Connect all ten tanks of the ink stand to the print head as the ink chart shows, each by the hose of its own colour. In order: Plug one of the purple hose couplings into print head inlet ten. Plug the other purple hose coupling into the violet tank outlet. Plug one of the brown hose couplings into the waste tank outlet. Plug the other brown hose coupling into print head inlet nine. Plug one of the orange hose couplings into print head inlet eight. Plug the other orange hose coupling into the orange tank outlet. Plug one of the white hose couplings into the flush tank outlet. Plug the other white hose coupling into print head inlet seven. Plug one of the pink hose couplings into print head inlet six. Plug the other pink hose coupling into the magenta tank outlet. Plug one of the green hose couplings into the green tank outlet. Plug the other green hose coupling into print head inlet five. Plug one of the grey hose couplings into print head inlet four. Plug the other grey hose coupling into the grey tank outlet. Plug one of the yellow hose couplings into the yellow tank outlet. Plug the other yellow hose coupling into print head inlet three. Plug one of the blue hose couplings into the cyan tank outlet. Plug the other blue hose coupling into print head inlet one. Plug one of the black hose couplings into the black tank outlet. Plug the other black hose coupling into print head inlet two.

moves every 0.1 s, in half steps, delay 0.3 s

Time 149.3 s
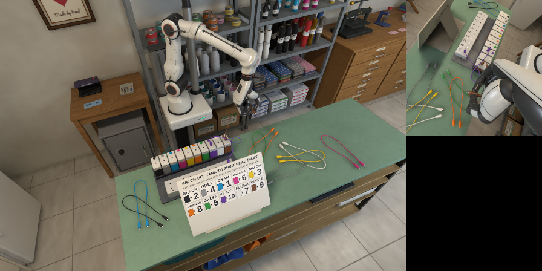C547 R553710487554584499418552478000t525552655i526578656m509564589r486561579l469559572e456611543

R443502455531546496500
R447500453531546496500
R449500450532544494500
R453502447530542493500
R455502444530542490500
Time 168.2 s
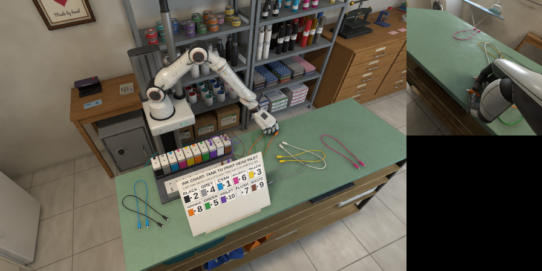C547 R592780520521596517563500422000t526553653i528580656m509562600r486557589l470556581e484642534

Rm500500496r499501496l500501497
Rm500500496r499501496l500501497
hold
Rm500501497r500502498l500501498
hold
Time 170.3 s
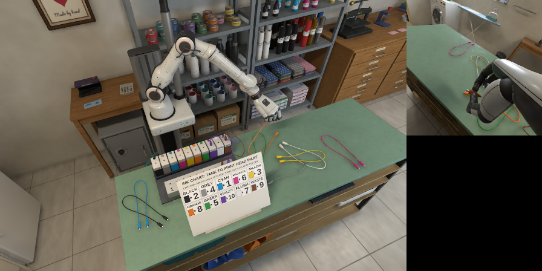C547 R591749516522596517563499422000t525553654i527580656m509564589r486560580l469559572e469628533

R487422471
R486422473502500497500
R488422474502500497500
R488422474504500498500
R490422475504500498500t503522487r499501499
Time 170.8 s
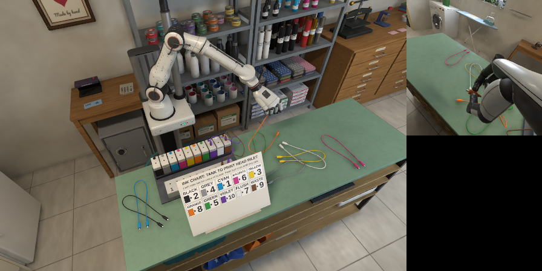C547 R588728508525595519563500422000t525553654i527580656m509564589r486560580l469559572e457620531

R490422475504500498500
R489422477503500495500
R490420478503500495500
R491420480504500498500
R494420480504498498500
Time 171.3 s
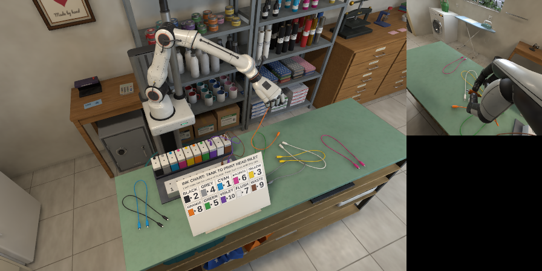C547 R586708502528593522563500422000t525553654i527580656m509564589r485561579l469560572e447616530

R493420481503498495500
R493418481503500495500
R493418484503500495500
R493418484503500495500
R494422482504500498500
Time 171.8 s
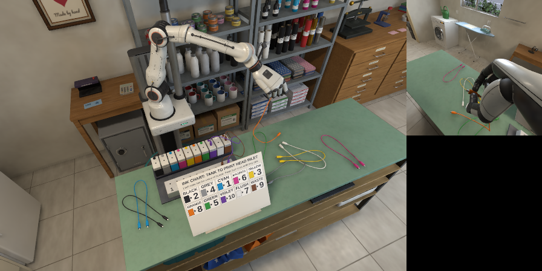C547 R584686496532591526563500422000t525553654i527580656m509564589r485561579l469560572e441614530

R496418483504500498500
R497418486502500497500
R496418488503500495500
R496418488503500495500
R497420486502500497500
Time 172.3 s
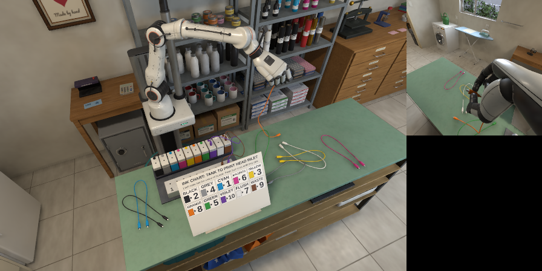C547 R584664492535589528563500422000t525553654i527580656m509564589r485561579l469560572e438613529

R497420486502500497500
R495420485504500498500
R494424487504500498500
R496432491502498497500
R498442492
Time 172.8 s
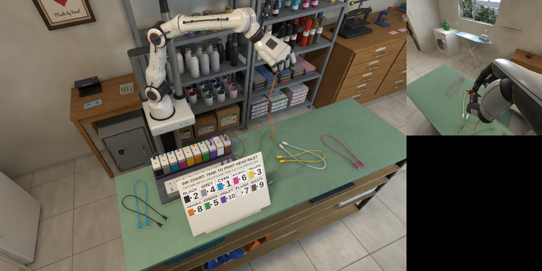C547 R584643489538587530563500422000t525553654i527580656m509564589r485561579l469560572e440614528

R496448491501500498500
R495456492
R496466495
R497480498
hold
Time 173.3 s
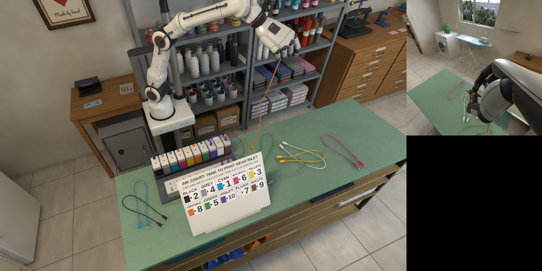C547 R584626486539586532563500422000t525553654i527580656m509564589r485561579l469560572e446616524

hold
hold
hold
hold
R496498502
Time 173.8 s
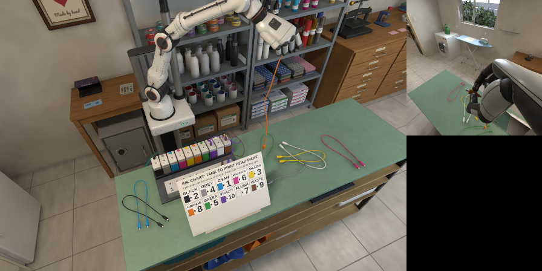C547 R584623485539586532563500422000t525553654i527580656m509564589r485561579l469560572e448617523

hold
hold
R496496502
hold
hold
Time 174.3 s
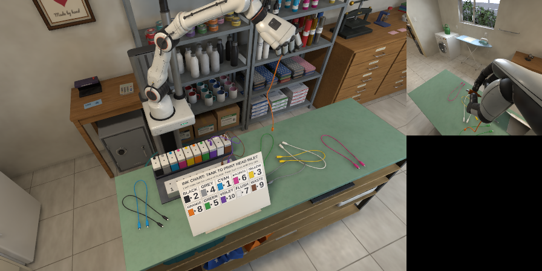C547 R584623485540586532563500422000t525553654i527580656m509564589r485561579l469560572e448617523

hold
hold
hold
hold
hold
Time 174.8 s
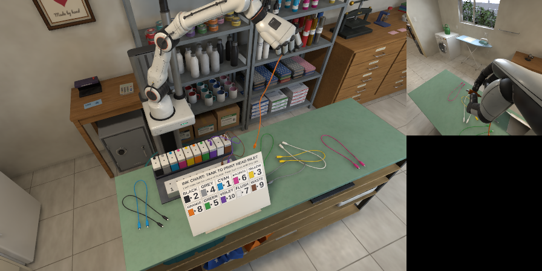C547 R584623486540586532563500422000t525553654i527580656m509564589r485561579l469560572e448617523

hold
hold
hold
hold
hold
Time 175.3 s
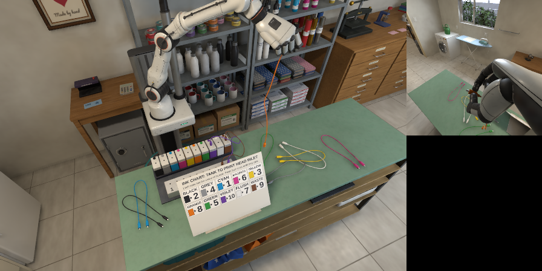C547 R584623486540586532563500422000t525553654i527580656m509564589r485561579l469560572e448617523

hold
hold
hold
hold
hold
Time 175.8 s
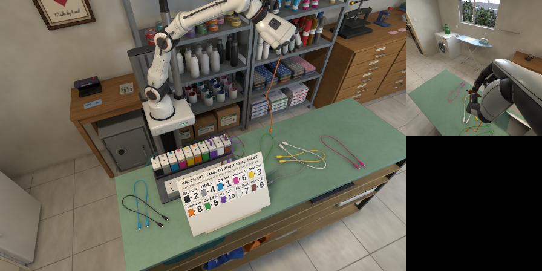C547 R584623486540586532563500422000t525553654i527580656m509564589r485561579l469560572e448617523

hold
hold
hold
hold
hold
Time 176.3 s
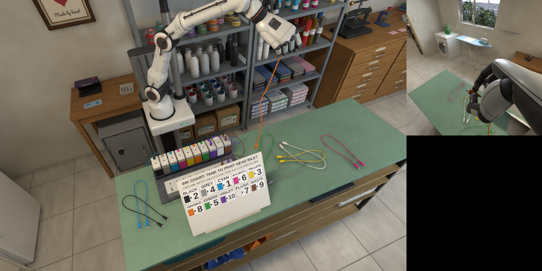C547 R584623486540586532563500422000t525553654i527580656m509564589r485561579l469560572e448617523

hold
hold
hold
Rt504522487i503480489
hold
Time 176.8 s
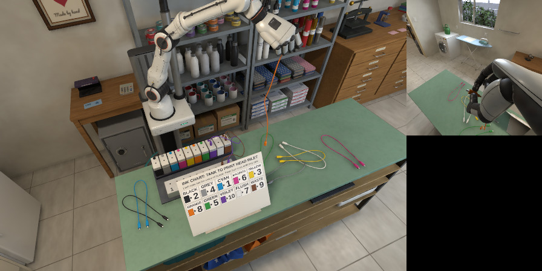C547 R584623486540586532563500422000t525553654i527580656m509564589r485561579l469560572e448617523

hold
hold
hold
hold
hold
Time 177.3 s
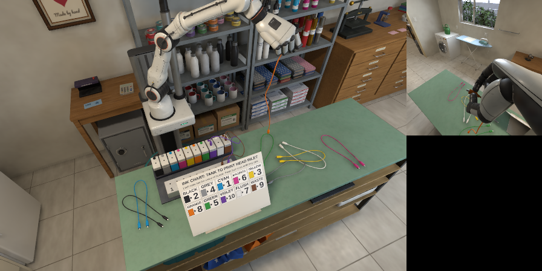C547 R584623486540586532563500422000t526553654i526580656m509564589r485561579l469560572e448617523

hold
hold
hold
hold
hold
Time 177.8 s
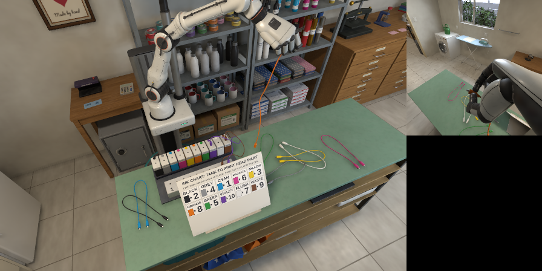C547 R584623486540586532563500422000t526553654i526580656m509564589r485561579l469560572e448617523

hold
hold
hold
hold
hold
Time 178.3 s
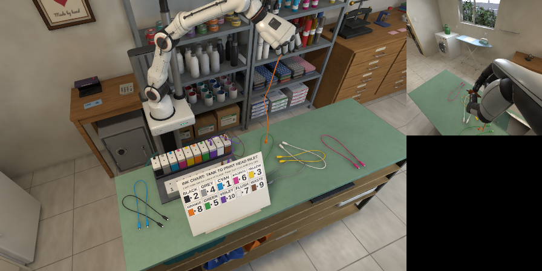C547 R584623486540586532563500422000t526553654i526580656m509564589r485561579l469560572e448617523

hold
hold
hold
hold
hold
